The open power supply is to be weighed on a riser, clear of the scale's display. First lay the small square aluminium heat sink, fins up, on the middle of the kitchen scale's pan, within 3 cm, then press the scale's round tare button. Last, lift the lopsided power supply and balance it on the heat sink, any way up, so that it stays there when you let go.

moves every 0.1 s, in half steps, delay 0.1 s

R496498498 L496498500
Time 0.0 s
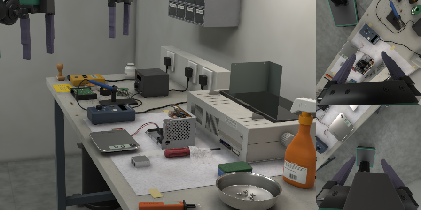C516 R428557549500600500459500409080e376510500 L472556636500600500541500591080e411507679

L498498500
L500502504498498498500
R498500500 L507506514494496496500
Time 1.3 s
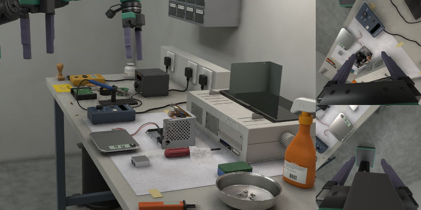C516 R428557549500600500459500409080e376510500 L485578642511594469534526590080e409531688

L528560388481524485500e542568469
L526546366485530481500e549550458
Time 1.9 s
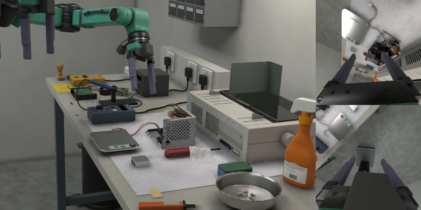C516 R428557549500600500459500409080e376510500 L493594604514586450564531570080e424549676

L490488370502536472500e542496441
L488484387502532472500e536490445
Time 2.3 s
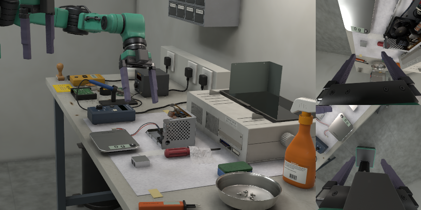C516 R428557549500600500459500409080e376510500 L492593575517583447585515550080e433548663

L488486445503520482500e518486467
L491490461501514486500e512490475
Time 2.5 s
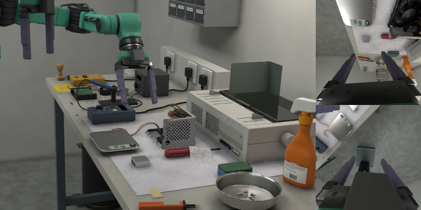C516 R428557549500600500459500409080e376510500 L491592567519583447590507542080e436546659

L492492479501508492500
hold
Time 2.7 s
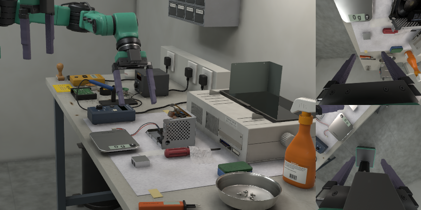C516 R428557548500600500459500409080e376510500 L490591562520582446593501537080e437544657

hold
hold
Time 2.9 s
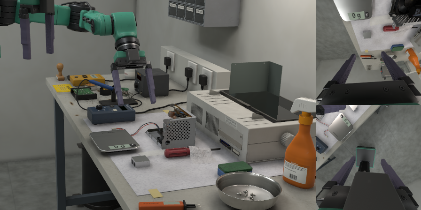C516 R428557548500600500459500409080e376510500 L490590561520582447593500536080e437544656

hold
hold
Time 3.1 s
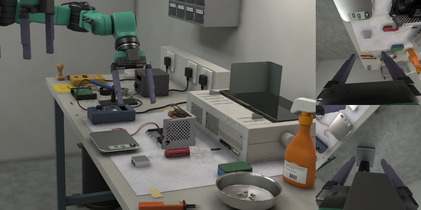C516 R428557549500600500459500409080e376510500 L490590561520582446593500536080e437544656

L496498500
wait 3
L500514496500500500480
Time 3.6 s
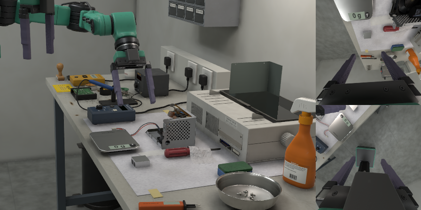C516 R428557549500600500459500409080e376510500 L490590561520582446593500536080e437544656

L501534490
L503560480
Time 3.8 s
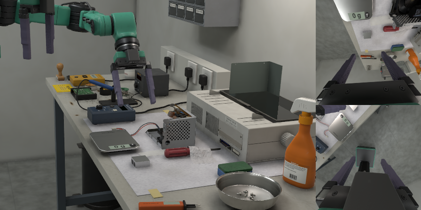C516 R428557549500600500459500409080e376510500 L490591561520582447593500536080e437545656

L506580475
L508588473
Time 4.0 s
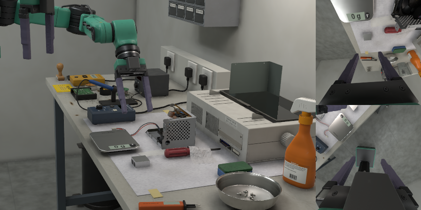C516 R428557549500600500459500409080e376510500 L491598559520582447593500536060e437547654

L506584475
L503562482
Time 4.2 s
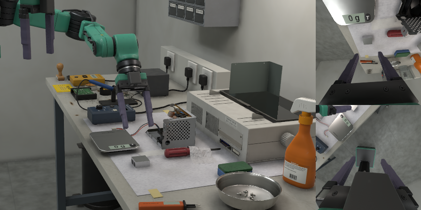C516 R428557548500600500459500409080e376510500 L492608556520582447593501535060e438551650

L501538488e501512480
L500518494e503502486
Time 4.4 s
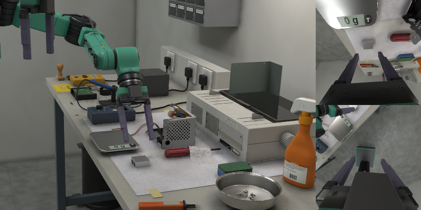C516 R428557548500600500459500409080e376510500 L493615554520582447594500535060e438554647

hold
hold
